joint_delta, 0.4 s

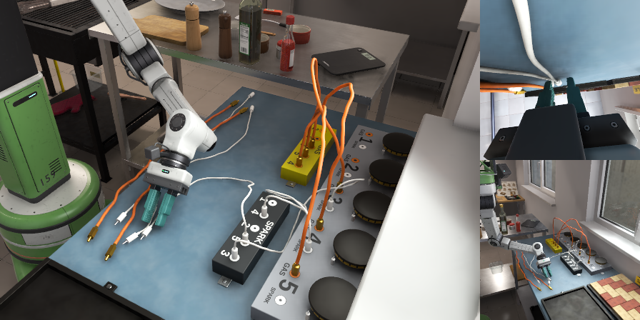R joints -87 26 119 93 -73 -56 -106, 659 -214 22, 9 -78 -62, 99 11 -1, 24. Torso joints 591. Base. Camera 1152 -726 721, -37 70 -61, 88 48 1

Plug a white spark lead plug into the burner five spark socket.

R501498501494501505507500 B500500500
